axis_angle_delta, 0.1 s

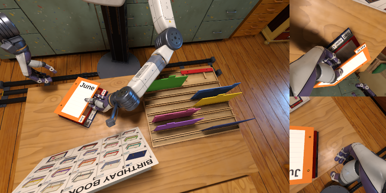R 529 -153 102, -16 59 -79, 67 -52 -53, 31, tips 15 24 124, 21 70 125, 4 70 125, -13 71 121, -27 73 109. L 618 34 79, -21 -97 -8, -13 -5 99, 0, tips 17 -42 123, 21 -55 123, 4 -54 122, -13 -57 121, -28 -59 109. Base. Camera 815 269 656, -40 3 -92, -11 99 8

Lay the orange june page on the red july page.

right position: 0.0 0.0 0.0; rotation: 0.93 -0.36 0.07 0.1; gripper: 3.1; thumb: 0.0 0.0 0.0; index: 0.0 0.0 0.0; little: 0.0 0.0 0.0
left position: 0.0 0.0 -0.6; rotation: -0.29 0.35 0.89 0.1; thumb: 0.3 -2.0 -0.9; index: -0.1 1.2 -0.5; middle: 0.1 0.7 -0.4; little: 0.0 0.0 0.0
base: 0.0 0.0 0.0
